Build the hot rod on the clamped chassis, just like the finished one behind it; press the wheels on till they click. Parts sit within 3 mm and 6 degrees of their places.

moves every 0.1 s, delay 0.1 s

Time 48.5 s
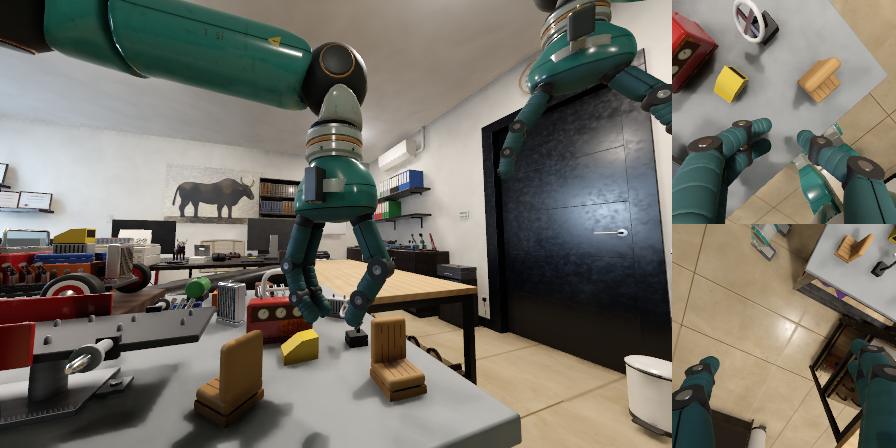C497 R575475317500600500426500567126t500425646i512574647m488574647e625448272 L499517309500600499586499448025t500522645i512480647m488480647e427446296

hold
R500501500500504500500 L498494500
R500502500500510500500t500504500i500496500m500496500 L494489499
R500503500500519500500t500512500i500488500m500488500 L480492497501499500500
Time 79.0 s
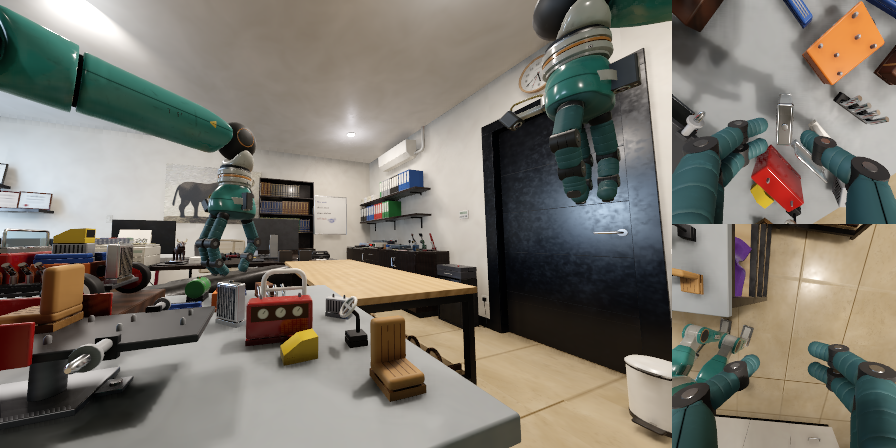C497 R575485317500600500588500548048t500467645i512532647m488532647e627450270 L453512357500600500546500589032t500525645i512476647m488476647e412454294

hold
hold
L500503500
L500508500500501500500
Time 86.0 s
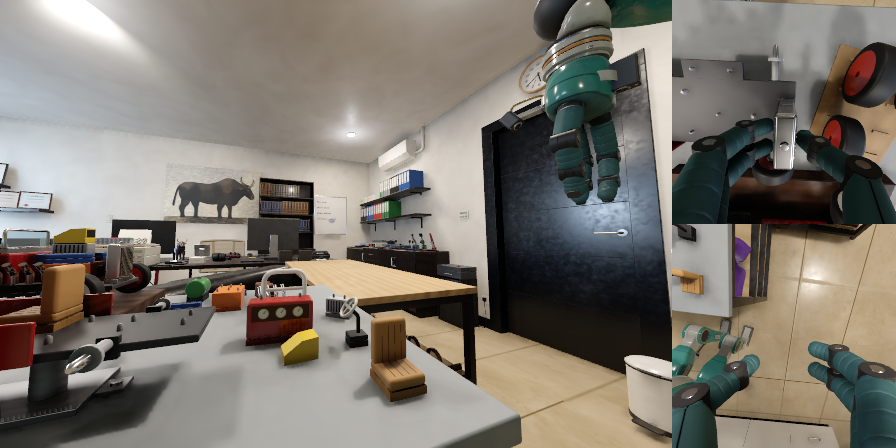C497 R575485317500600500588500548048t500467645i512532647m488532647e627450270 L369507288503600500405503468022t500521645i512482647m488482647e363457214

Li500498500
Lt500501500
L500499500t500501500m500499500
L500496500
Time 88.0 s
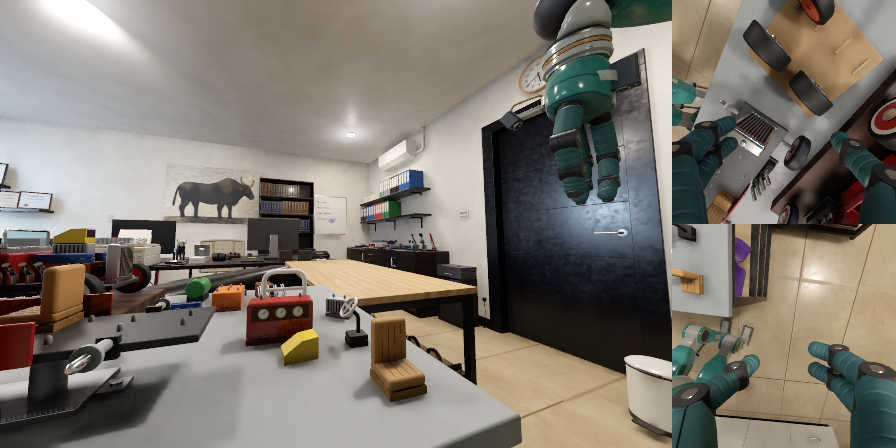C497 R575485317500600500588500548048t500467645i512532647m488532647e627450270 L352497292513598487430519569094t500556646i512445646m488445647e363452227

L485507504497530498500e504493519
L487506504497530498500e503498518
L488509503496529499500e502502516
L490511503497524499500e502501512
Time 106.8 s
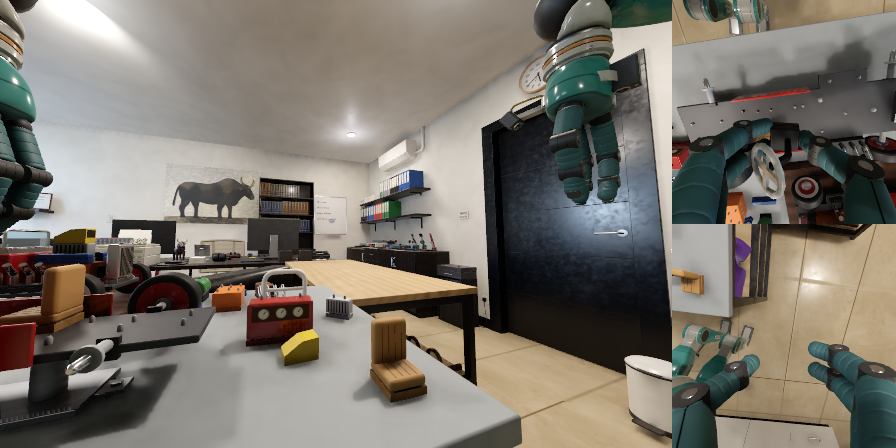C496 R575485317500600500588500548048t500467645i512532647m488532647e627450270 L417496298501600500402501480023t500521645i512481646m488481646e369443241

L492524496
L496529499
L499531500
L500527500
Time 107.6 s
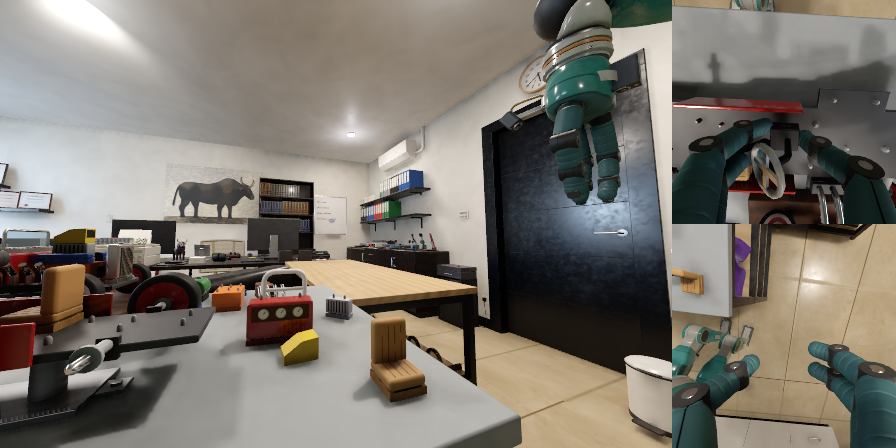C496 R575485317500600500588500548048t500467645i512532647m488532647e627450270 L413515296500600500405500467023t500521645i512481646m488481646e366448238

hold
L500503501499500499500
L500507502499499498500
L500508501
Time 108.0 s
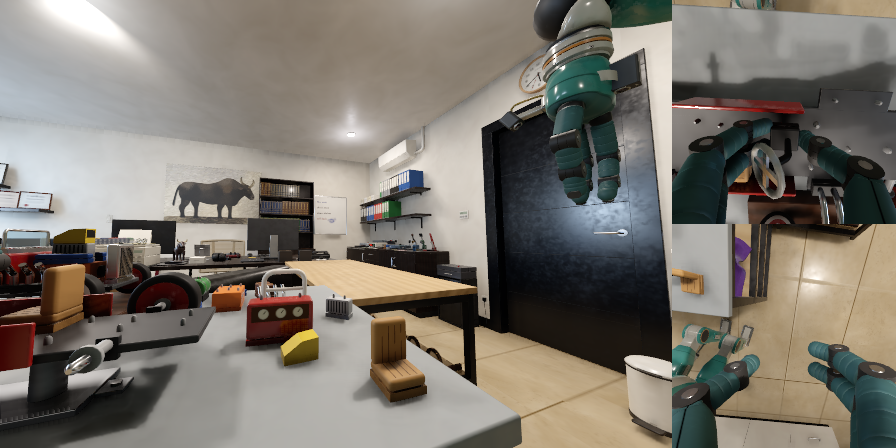C496 R575485317500600500588500548048t500467645i512532647m488532647e627450270 L413515296501600500405500467023t500521645i512481646m488481646e366449238

L500507500
L500506500
L500505500
L500503500
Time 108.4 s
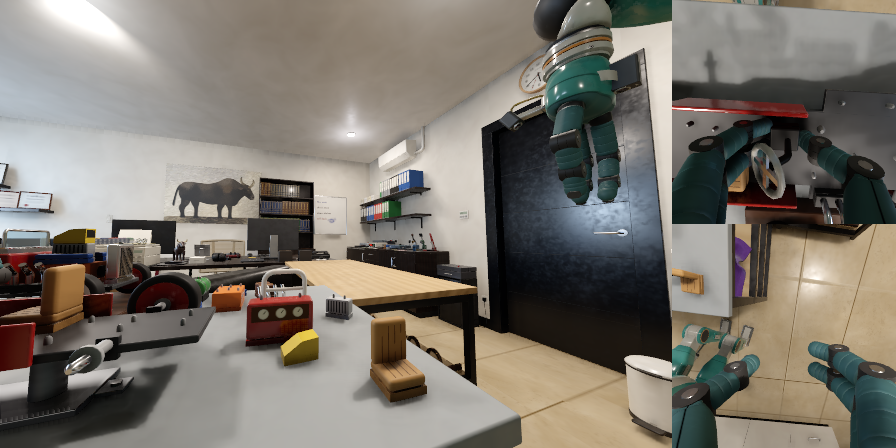C496 R575485317500600500588500548048t500467645i512532647m488532647e627450270 L413519296502600499406501467023t500521645i512481646m488481646e366449238

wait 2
Lt500493497i500506498m500506498
Lt500501500i500501500m500501500
Lt500502500i500498500m500499500
Lt500502500i500497500m500497500
Lt500503500i500496500m500496500
Lt500508500i500491500m500491500
Lt500509501i500490501m500490501
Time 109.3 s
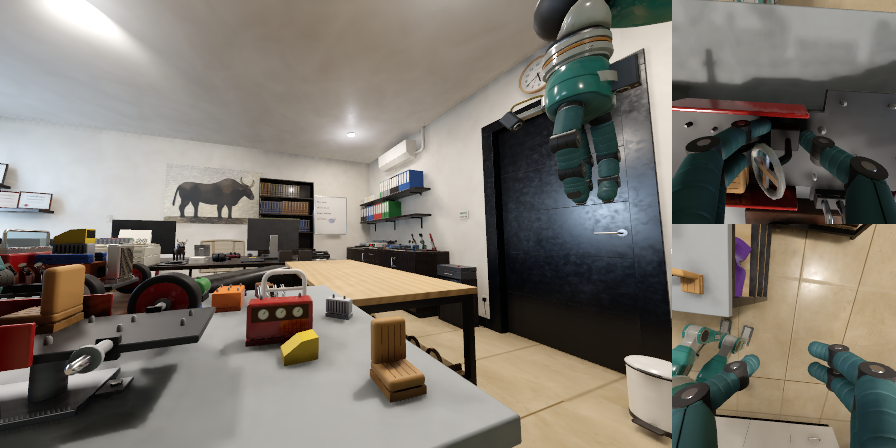C496 R575485317500600500588500548048t500467645i512532647m488532647e627450270 L413519296502600499406501467027t500523645i512479646m488479646e366449239

Lt500509501i500490500m500490500
Lt500508501i500492500m500492500
Lm500494500
L500500500t500503501i500499501m500499501
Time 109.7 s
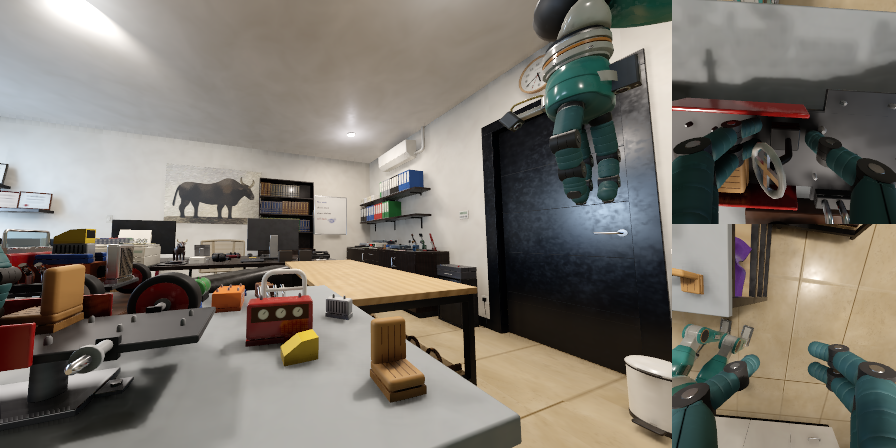C496 R575485317500600500588500548048t500467645i512532647m488532647e627450270 L413519296502600500406501467044t500530645i512469646m488469646e366449239

L499497499t500496500i500505500m500504500
L500493500t500489498i500510499m500510499
L503490501t500484496i500513497m500513497
L505488502t500503501i500500501m500500501
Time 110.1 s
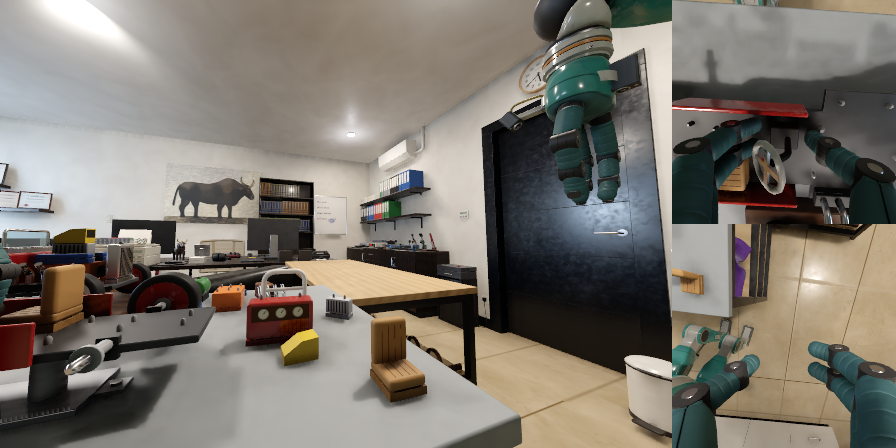C497 R575485317500600500588500548048t500467645i512532647m488532647e627450270 L413517296502600499406501466039t500527645i512471646m488471646e366449238

L505486502t500509502i500495501m500496501e503493502
L503480501t500511502
L501469500t500504500
L507463502500503500500t500501500i500499500
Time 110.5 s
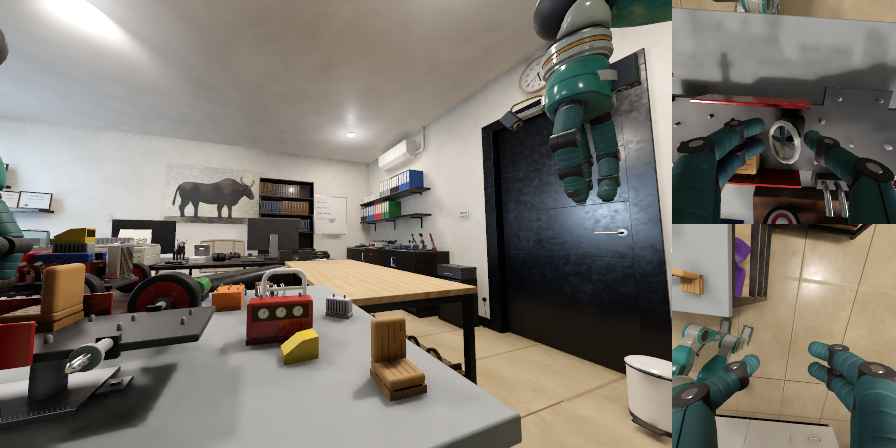C497 R575485317500600500588500548048t500467645i512532647m488532647e627450270 L414510297502600499406501467040t500530645i512472646m488472646e367446239

L519464505500508500500t500499500
L534476508499515500500t500492500i500505500m500504500
L550495511500523500500t500495500e522480538
L559510513500528500500t500495500i500505500m500504500e529481546
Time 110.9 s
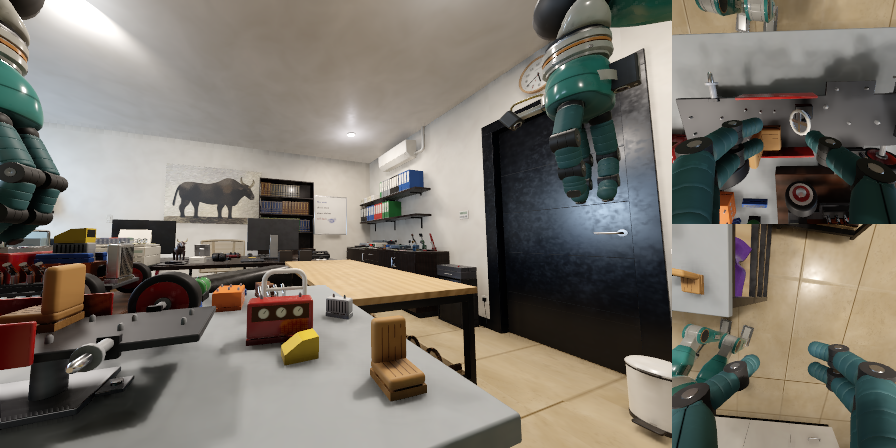C496 R575485317500600500588500548048t500467645i512532647m488532647e627450270 L423496299502600499402501479040t500529645i512472647m488472646e371441245

L561514513500529500500t500496500i500505500m500504500e534486549
L562515512500529500500t500496500i500504500m500504500e538491549
L562514512501528500500t500498500i500502500m500502500e542494547
L561514513501528499500t500493498i500505499m500505499e544498544
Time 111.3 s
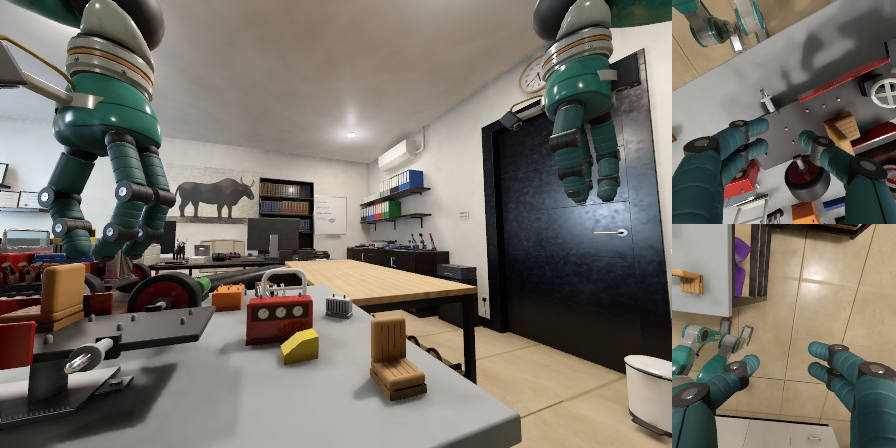C497 R575485317500600500588500548048t500467645i512532647m488532647e627450270 L449501304500600498402500522028t500523645i512478646m488477646e386434266

L560514513500528499500t500498500i500501500m500501500
L560514513500527499500t500493498i500505499m500505499
L561515513501528499500t500503501i500499501m500500501
L560514512501528500500
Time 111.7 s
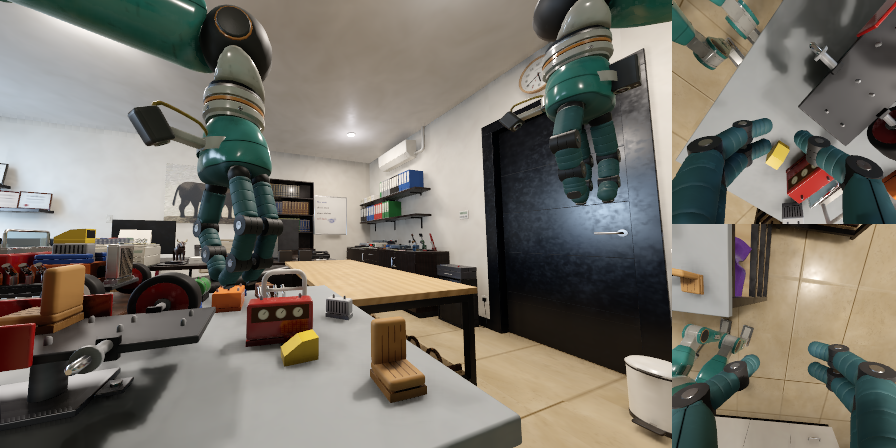C497 R575485317500600500588500548048t500467645i512532647m488532647e627450270 L476508309500600498420501560020t500518644i512481646m488480646e408436284

L560514512501528500500
L558513512501526499500i500499500m500499500e554514518
L551512511501523499500e548513512
L539509508501519499500e536511507
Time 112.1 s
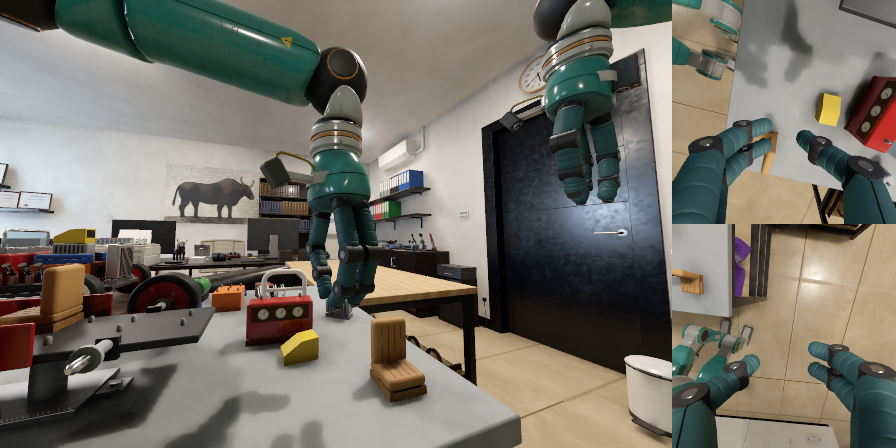C497 R575485317500600500588500548048t500467645i512532647m488532647e627450270 L503514314499600499452501588024t500521645i512480647m488480647e432442295

L525506505501512499500
L513503503500506499500
L505501502
hold
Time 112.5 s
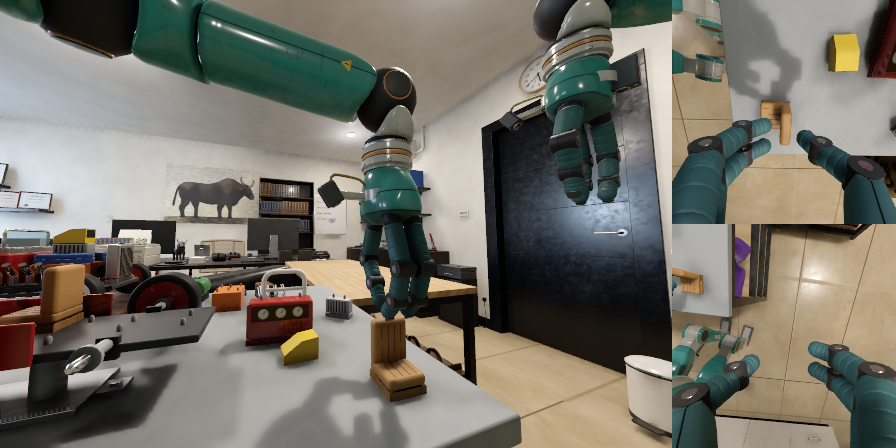C497 R575485317500600500588500548048t500467645i512532647m488532647e627450270 L515517317500600499471501596024t500521645i512480647m488480647e444446297

L500500500501500500500
hold
hold
L499503500
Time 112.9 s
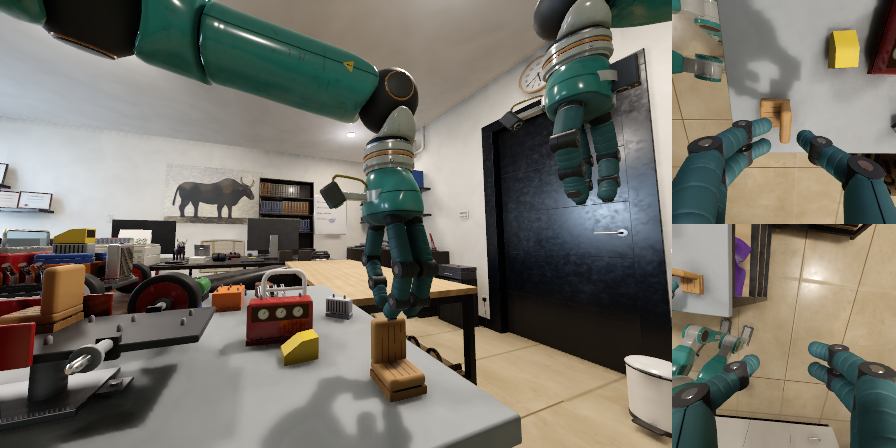C496 R575485317500600500588500548048t500467645i512532647m488532647e627450270 L516517317500600500471500596024t500521645i512480647m488480647e445446297

L498506500
L498511500
L499514500
L500513500
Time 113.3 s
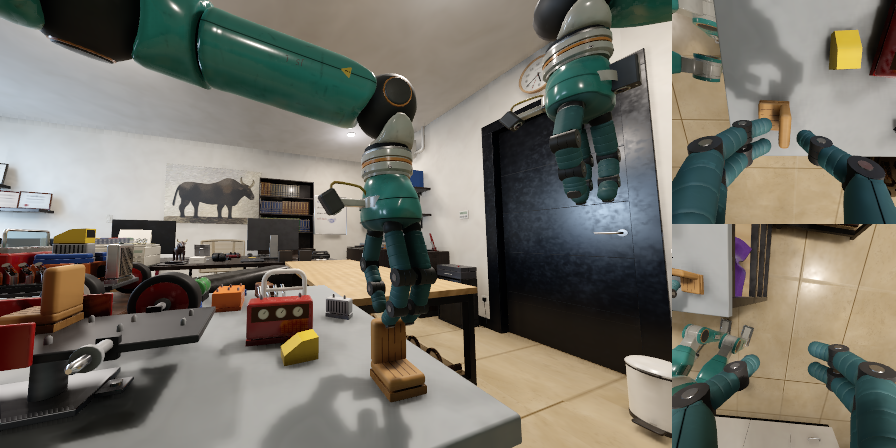C496 R575485317500600500588500548048t500467645i512532647m488532647e627450270 L515519317500600500471500596024t500521645i512480647m488480647e444447298

L500509500
L500504500
Lt500496500i500504500m500504500
Li500505500m500505500
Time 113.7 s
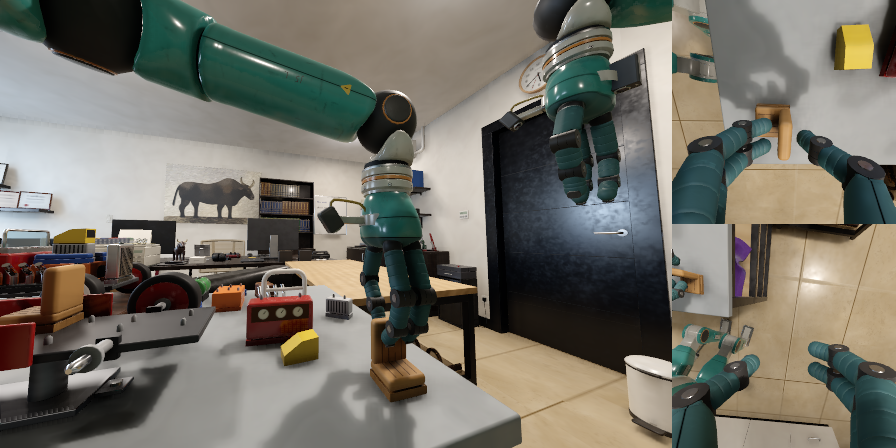C497 R575485317500600500588500548048t500467645i512532647m488532647e627450270 L515523317500600500471500596024t500521645i512480647m488480647e444449298

Lt500495500i500505500m500505500
Lt500496500i500505500m500505500
Lt500496500i500505500m500505500
Lt500496500i500505500m500505500
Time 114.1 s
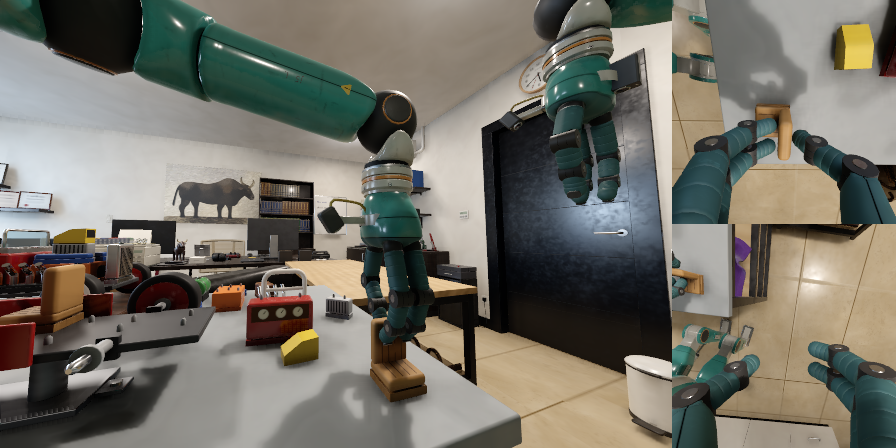C497 R575485317500600500588500548048t500467645i512532647m488532647e627450270 L515523317500600500471500596014t500516645i512485647m488485647e444449298

Lt500498500i500506500m500505500
Lt500497499i500503499m500502499
Lt500491496i500506497m500506497
Lt500485493i500510495m500510495
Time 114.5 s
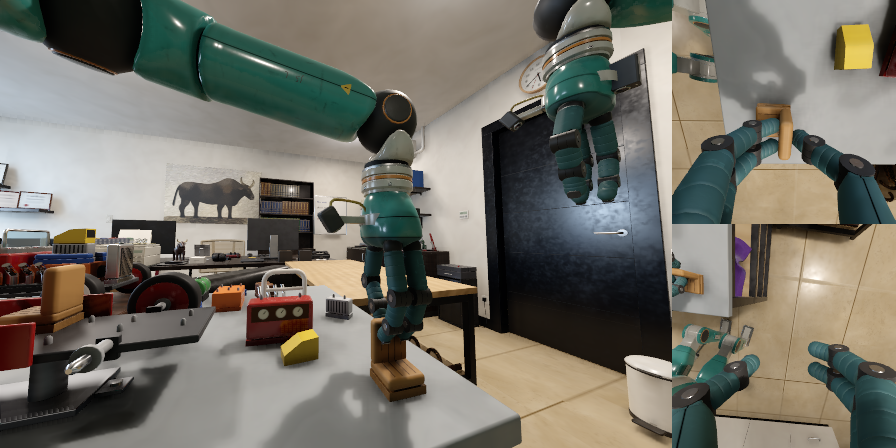C496 R575485317500600500588500548048t500467645i512532647m488532647e627450270 L515523317500600500471500596010t500515646i512488648m488488647e444449298

L500499500t500485493i500511495m500511495
L500494500i500511495
L499487500
L495475499500502500500
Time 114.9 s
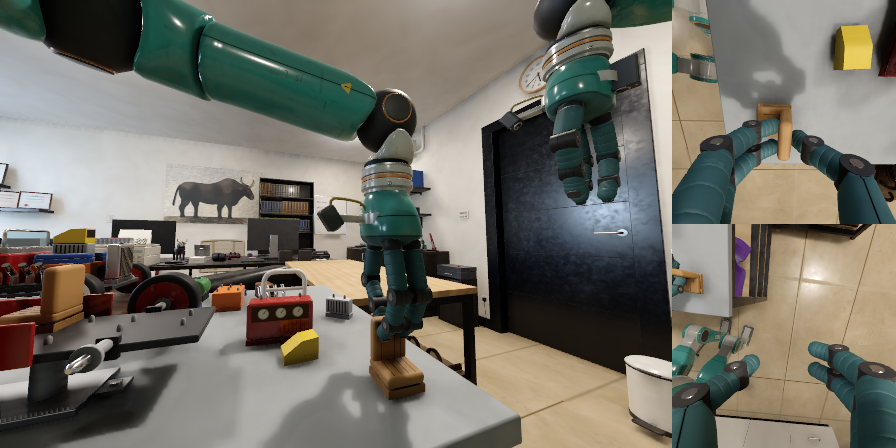C497 R575485317500600500588500548048t500467645i512532647m488532647e627450270 L515522317500600500471500596008t500514645i512489647m488489646e444449298

L487467497500505500500
L469469494500515500500
L453476491500525500500
L445480490500530500500
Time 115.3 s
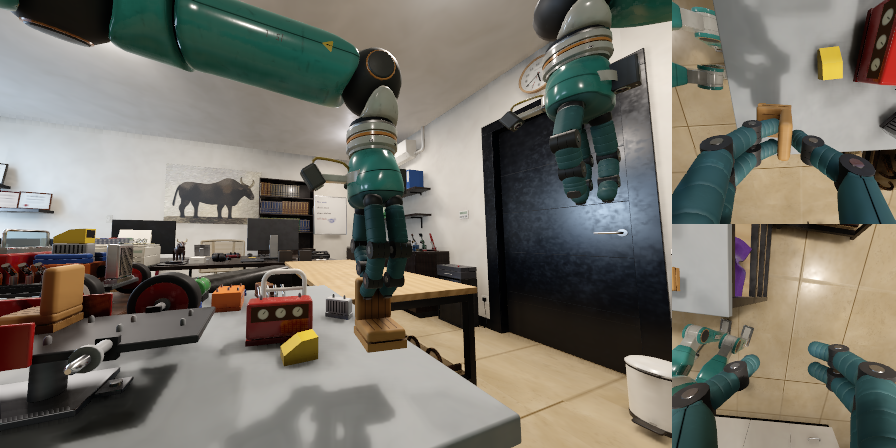C496 R575485317500600500588500548048t500467645i512532647m488532647e627450270 L508510316500600500482500598008t500514645i512489646m488489646e436443296

L444482490499530501500
L443482489499530501500
L444482489499530501500e450498476
L443482490500530501500e452499472
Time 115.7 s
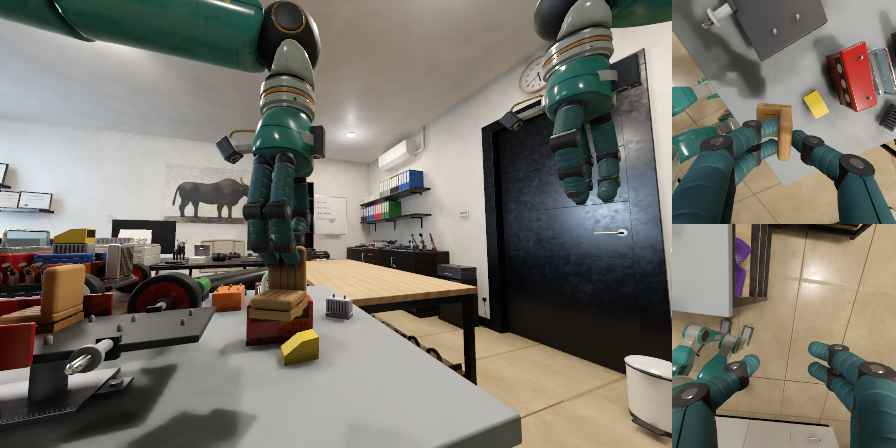C497 R575485317500600500588500548048t500467645i512532647m488532647e627450269 L483502311500600500527500596008t500514645i512489646m488489646e412442289

L444482490500530501500e454501469
L443482489499530501500
L444482489499530501500
L445483490499530500500
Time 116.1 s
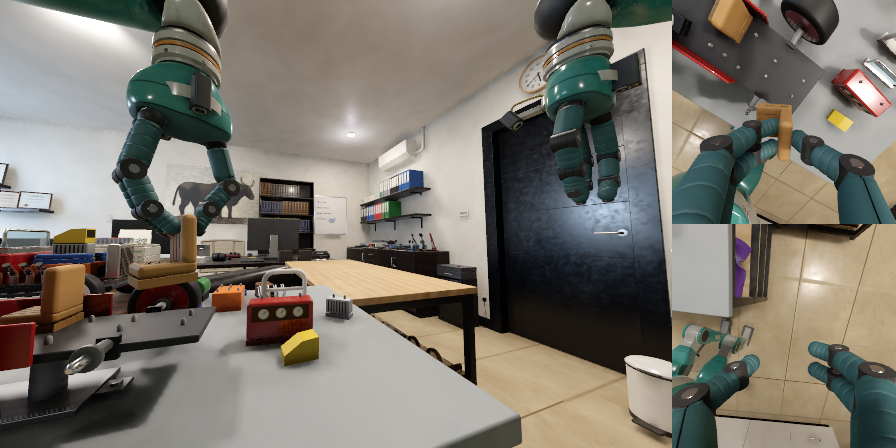C496 R575485317500600500588500548048t500467645i512532647m488532647e627450269 L458494307500600501567499574008t500514645i512489646m488489646e390442276

L447485490499529500500
L457496492500524501500
L469508494500518501500
L482519497500510501500e489507485
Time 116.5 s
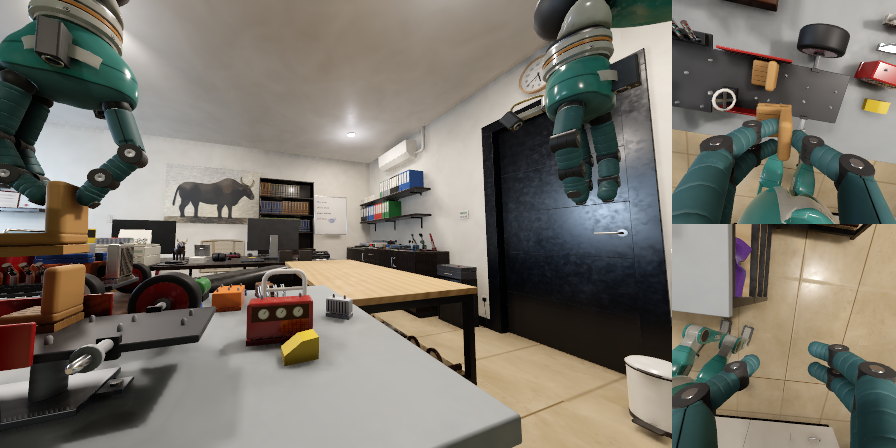C496 R575485317500600500588500548048t500467645i512532647m488532647e627450270 L436489303501600500591499541008t500514645i512489646m488489646e376446260

L492525499e493507492
L498523500e497506498
L500517500e499505501
L500508500e499502500
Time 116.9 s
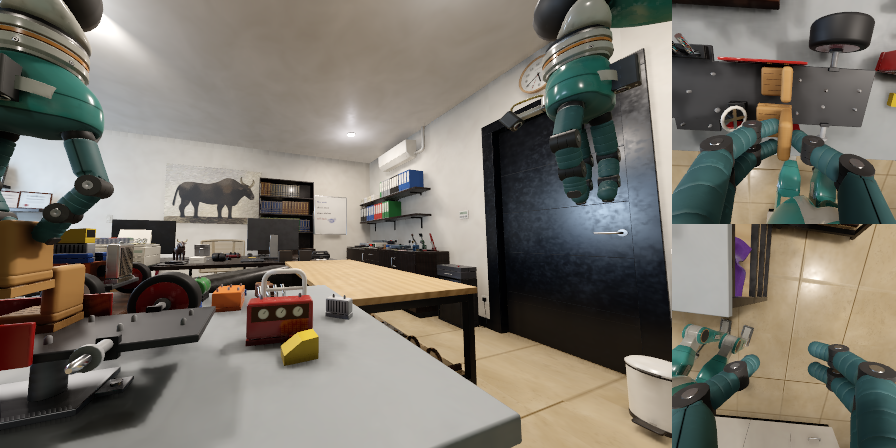C496 R575485317500600500588500548048t500467645i512532647m488532647e627450270 L431498302500600500594500533008t500514645i512489646m488489646e373449256

hold
hold
hold
L500504500499500502500
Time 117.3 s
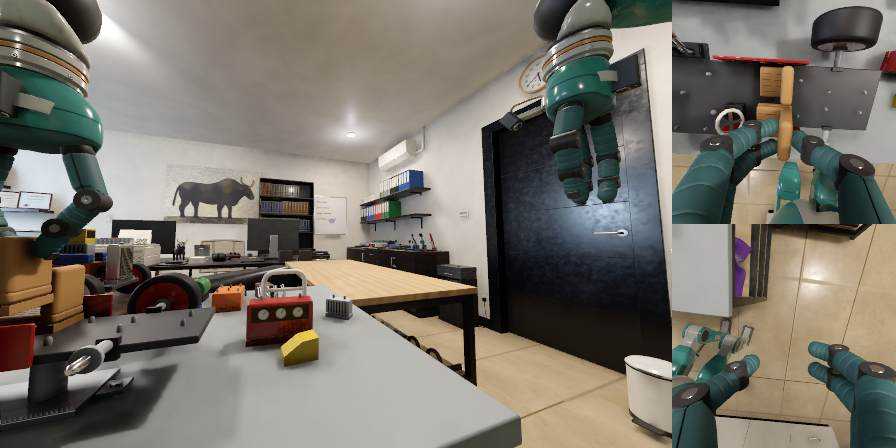C496 R575485317500600500588500548048t500467645i512532647m488532647e627450269 L431500302500600500594500533008t500514645i512489646m488489646e372450256

L501509499499500503500
L501513499
L500515500
L499512500
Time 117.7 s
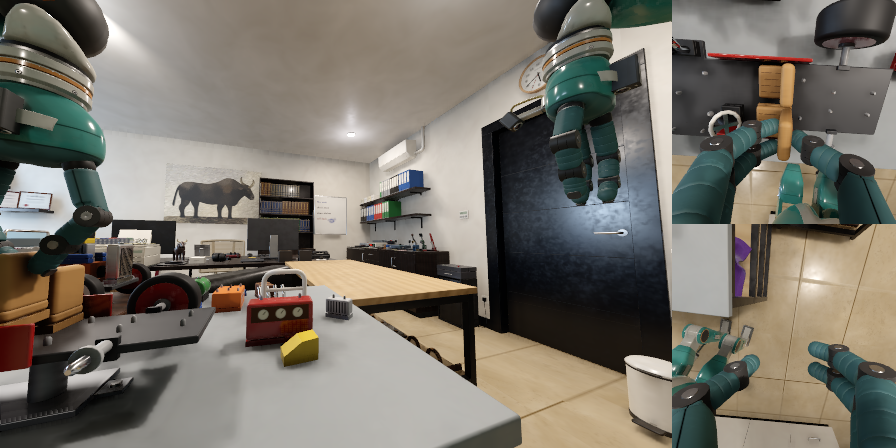C497 R575485317500600500588500548048t500467645i512532647m488532647e627450269 L431505302497600499594503533008t500514645i512489646m488489646e373451258

L500508500
L500506500
L500505500
L500503500
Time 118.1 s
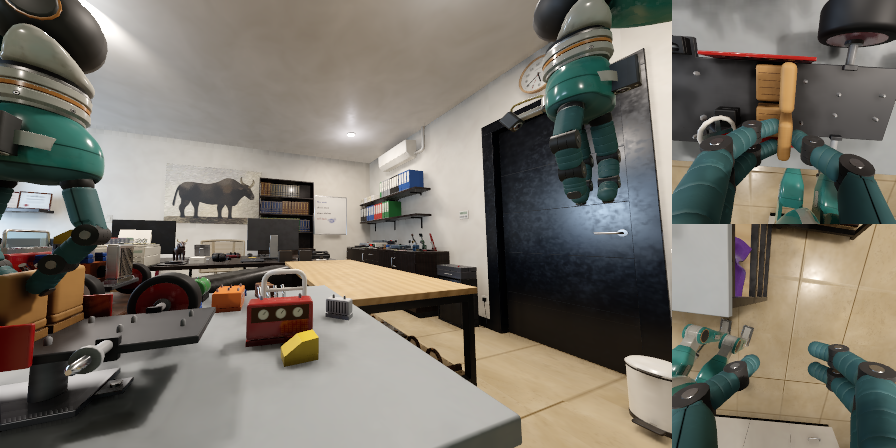C497 R575485317500600500588500548048t500467645i512532647m488532647e627450269 L431508302497600500594503533008t500513645i512489646m488489646e372452258

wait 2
Lt500493497i500506498m500506498
Lt500501500i500501500m500501500
Lt500502500i500499500m500499500
Lt500502500i500497500m500497500
Lt500503500i500496500m500496500
Lm500497500
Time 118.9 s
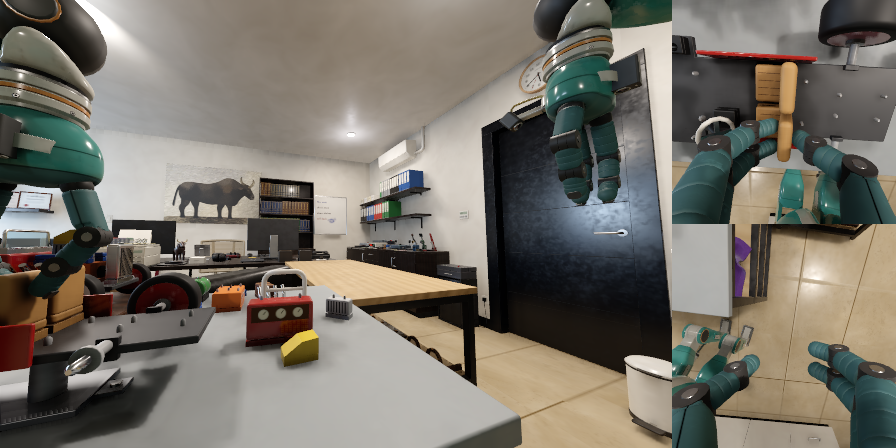C497 R575485317500600500588500548048t500467645i512532647m488532647e627450269 L431509302497600500594503533012t500516645i512486647m488486646e372452258

Lt500501500i500497500m500497500
L500500500
L500496500t500501500i500498500
L500489500
L501478502
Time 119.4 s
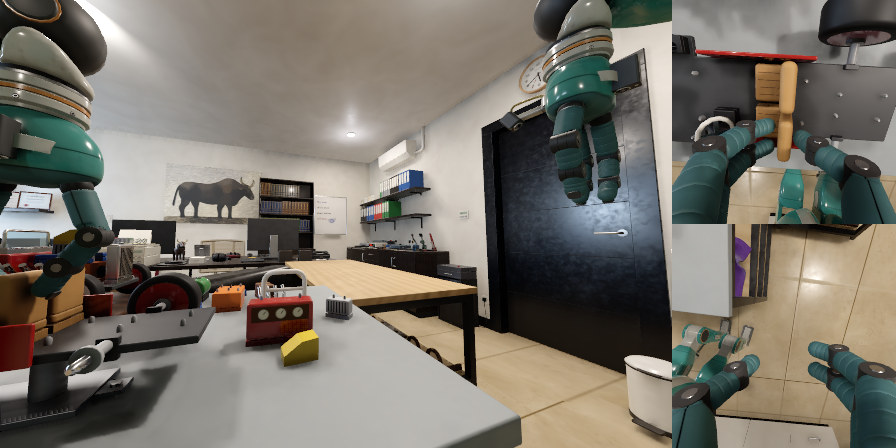C497 R575485317500600500588500548048t500467645i512532647m488532647e627450269 L431508302497600500594503533018t500518645i512483647m488483646e372452258

L504466504t500501501
L513469510500509500500t500509501i500491500m500491500e513487514
L526486520500525500500t500514500i500486500m500485500
L537503529500537500500
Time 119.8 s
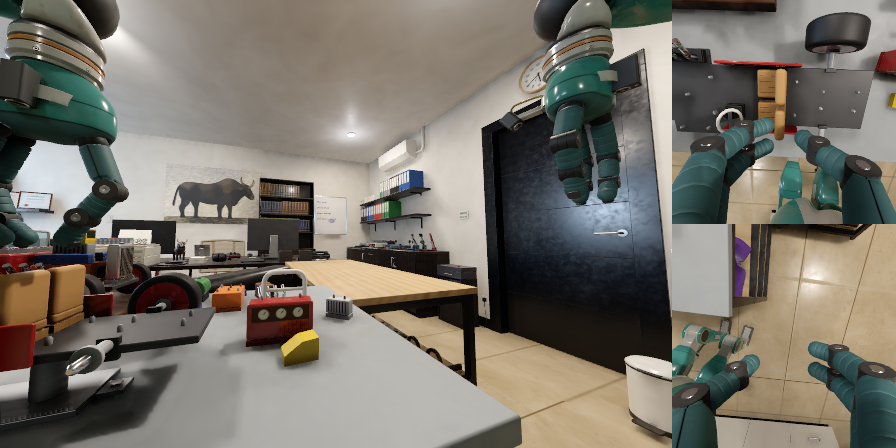C496 R575485317500600500588500548048t500467645i512532647m488532647e627450270 L433496304497600500596502528023t500521646i512481647m488481646e375448261

L544515536500542500500
L546522538500544499500t500503500e537513545
L547523538500545499500e541514542
L547523538500545499500e543517538
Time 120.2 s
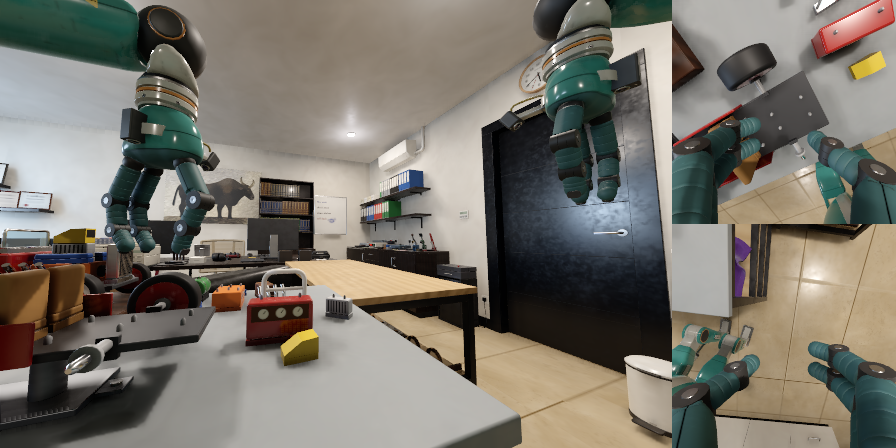C497 R575485317500600500588500548048t500467645i512532647m488532647e627450270 L452501318498600501595502468047t500533645i512469647m488468646e389452279

L547524539500545499500e547518535
L545522537500542499500
L541519533500538499500
L532516526500530500500
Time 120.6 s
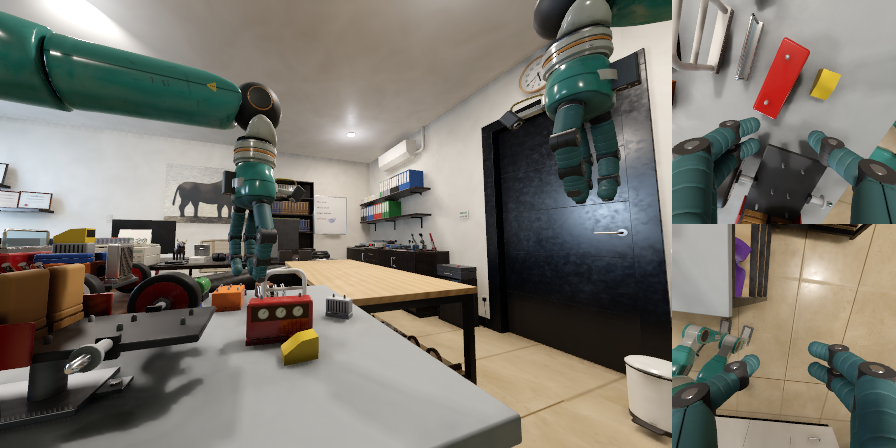C497 R575485317500600500588500548048t500467645i512532647m488532647e627450270 L472511335500600500555500416048t500533645i512468647m488468646e410459294

L520510517501520500500
L510505509501511499500
L503502504
hold
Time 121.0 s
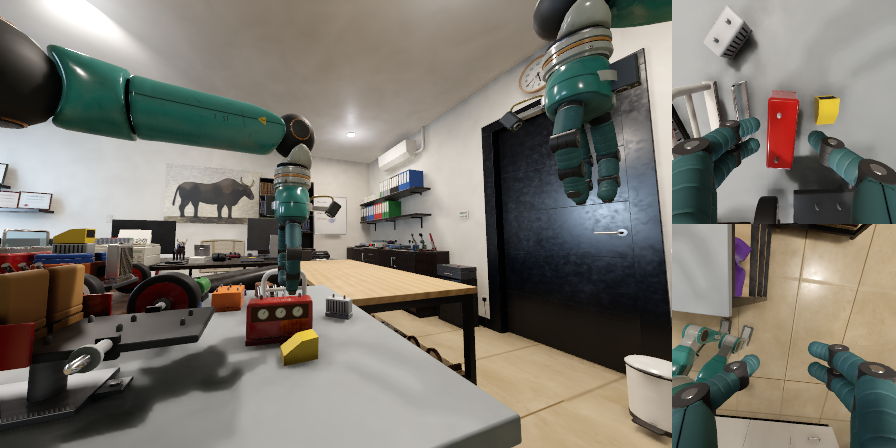C497 R575485317500600500588500548048t500467645i512532647m488532647e627450270 L482516343500600500524500403048t500533645i512468647m488468646e422463299

L500500500
hold
L500502500
L499505500
L499511500500501500500
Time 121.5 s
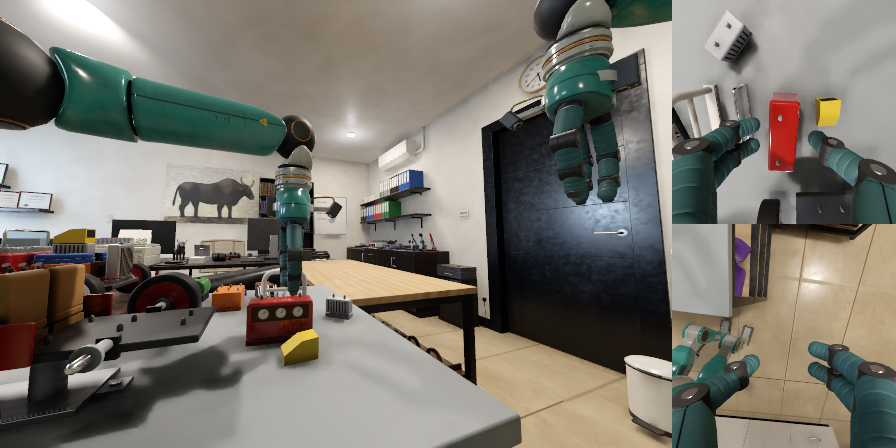C496 R575485317500600500588500548048t500467645i512532647m488532647e627450270 L483516343500600500523500403048t500533645i512468647m488468646e422463299

L500517500
L500518500
L500513500
L500508500
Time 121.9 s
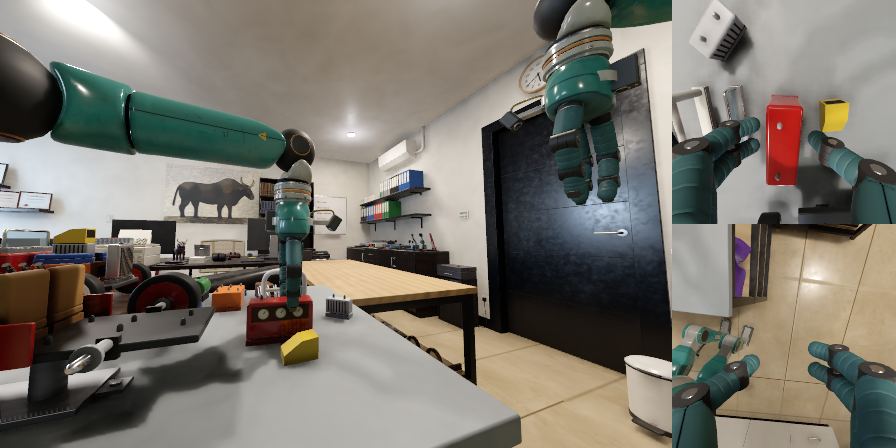C497 R575485317500600500588500548048t500467645i512532647m488532647e627450270 L483522343500600500523500403048t500533645i512468647m488468646e422466300

hold
Lt500495500i500505500m500505500
hold
Lt500495500i500505500
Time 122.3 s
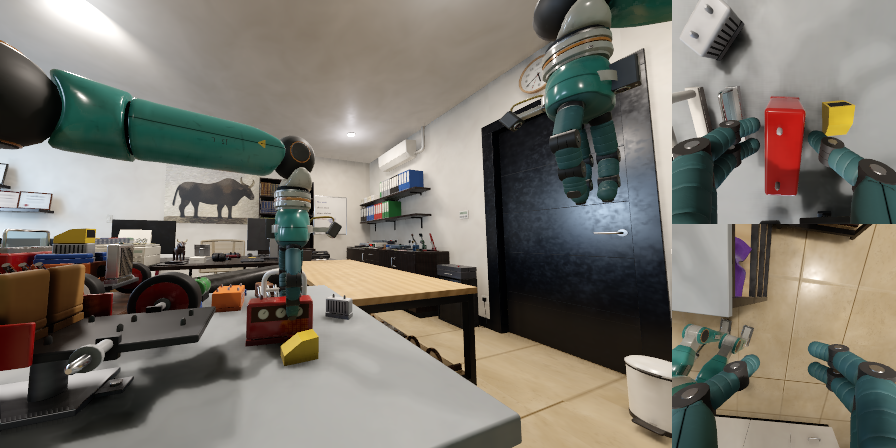C496 R575485317500600500588500548048t500467645i512532647m488532647e627450270 L483524343500600500523500403046t500532645i512469647m488469646e422467300

Lt500495500i500505500m500505500
Lt500495500i500505500m500505500
Lt500495500i500505500
Lt500499500i500501500m500499500
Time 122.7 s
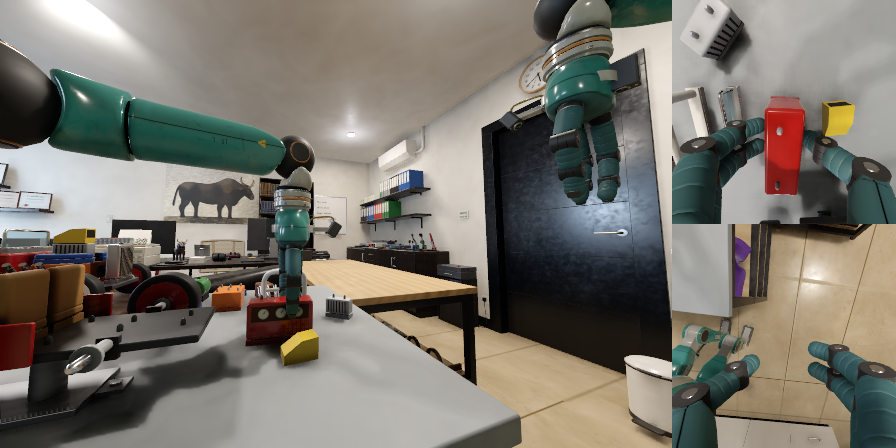C497 R575485317500600500588500548048t500467645i512532647m488532647e627450270 L483524343500600500523500403034t500526645i512475647m488475646e422467300

Lt500492498i500507498m500505499
Lt500484495i500513496m500512497
Lt500478491i500518494m500517495
L500496500
L500489500t500478492i500518494m500517495
L500477501t500479492
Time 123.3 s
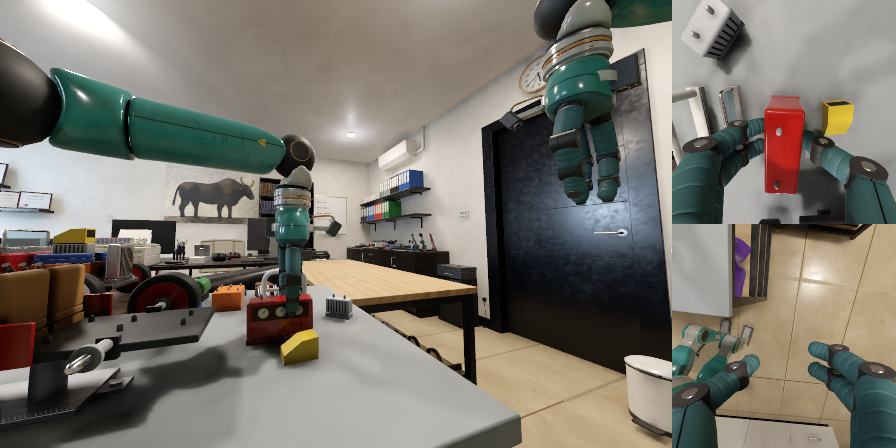C497 R575485317500600500588500548048t500467645i512532647m488532647e627450269 L482523343500600500523500403030t500523645i512476647m488476646e422467300

L500465500
L499455500
L498451499
L489454494500494500500
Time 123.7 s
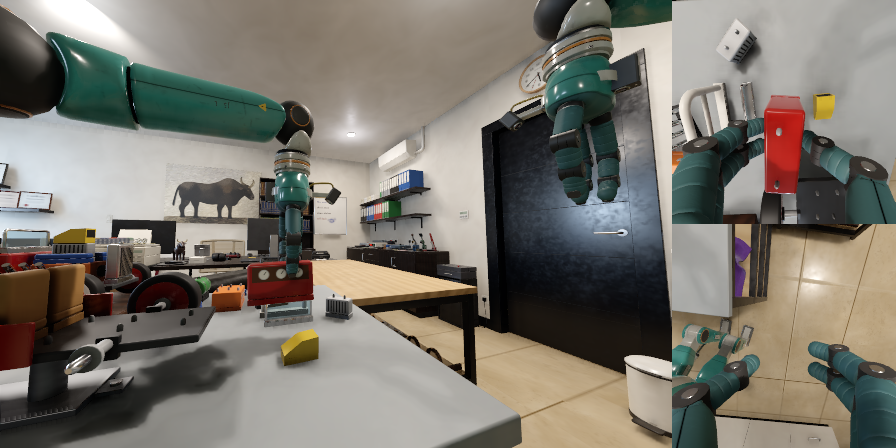C497 R575485317500600500588500548048t500467645i512532647m488532647e627450270 L482507343501600500523500403030t500523645i512476647m488476647e422460299

L475460487500485500500
L460470479499476500500e463481482
L450481474499471500500e453486476
L446487471500468501500e449492471
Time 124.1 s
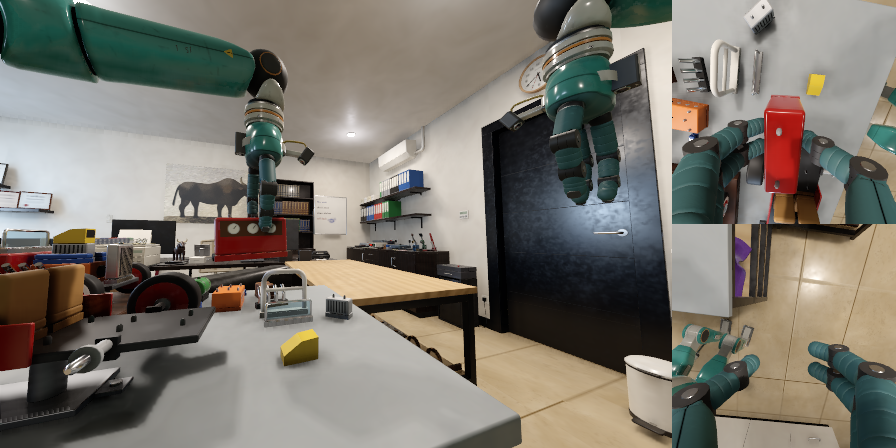C497 R575485317500600500588500548048t500467645i512532647m488532647e627450269 L469492336501600500548500412030t500523645i512476647m488476647e413451294

L445489471500468501500e451494467
L445489471499468500500e453493462
L445490470499468500500e457495459
L444489470499467500500e461496456
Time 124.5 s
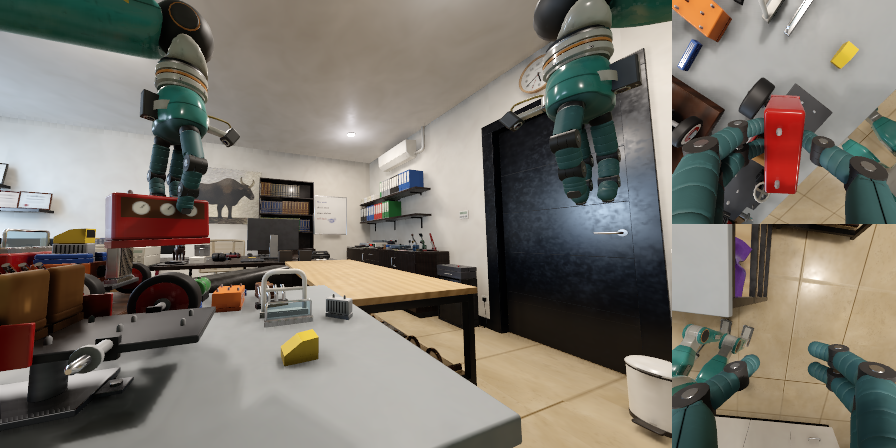C497 R575485317500600500588500548048t500467645i512532647m488532647e627450269 L445487324501600501583500445030t500523645i512476647m488476647e391448279

L444489471499467500500e465497454
L445488471500468501500
L446489471500469501500
L447492472499468500500
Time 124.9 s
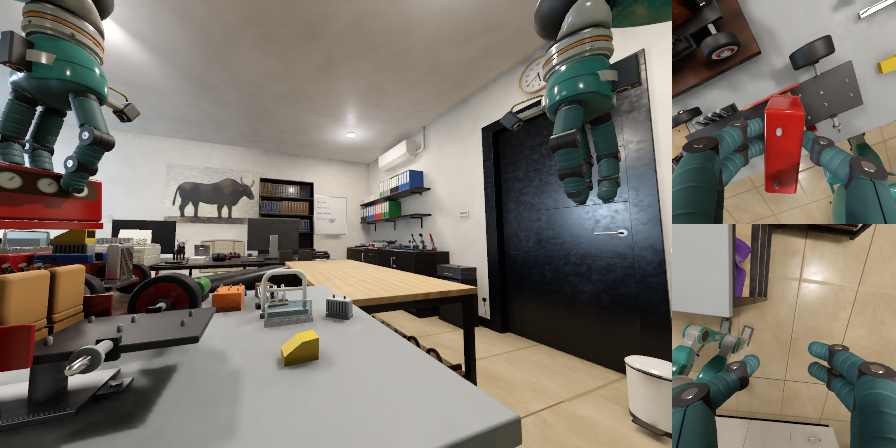C496 R575485317500600500588500548048t500467645i512532647m488532647e627450269 L420483311500600501600500491030t500523645i512476647m488476647e375447259

L453497475499469500500
L463506480499476501500
L476517488500488501500
L488525494500496500500
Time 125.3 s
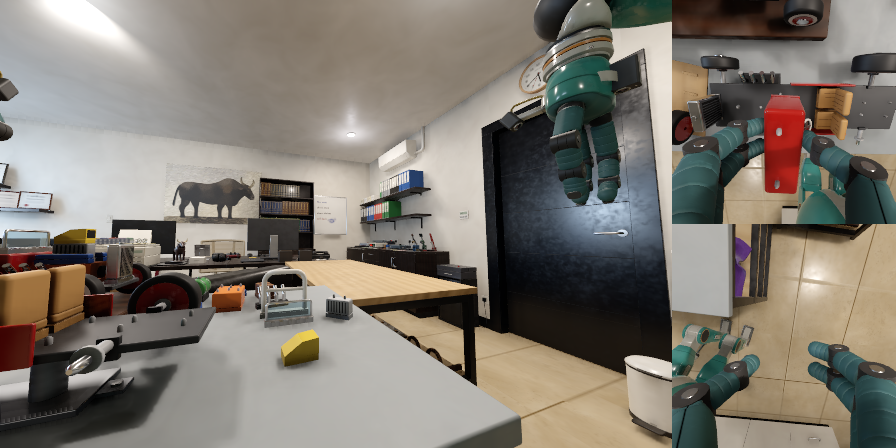C496 R575485317500600500588500548048t500467645i512532647m488532647e627450269 L401484301500600500595500531030t500523645i512476647m488476647e367449241

L496529498
L499531500
L500531500
L500527500
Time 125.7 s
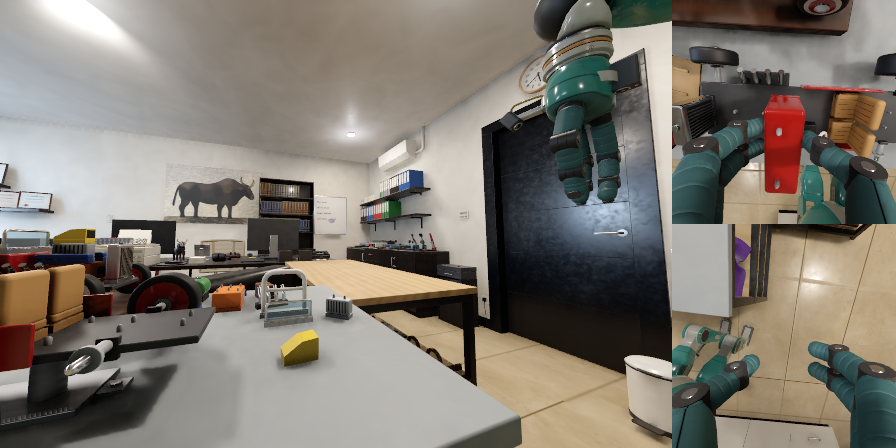C497 R575485317500600500588500548048t500467645i512532647m488532647e627450269 L399497300500600500594500533030t500523645i512476647m488476647e365451235

L500520500
L500512500
hold
L500500499
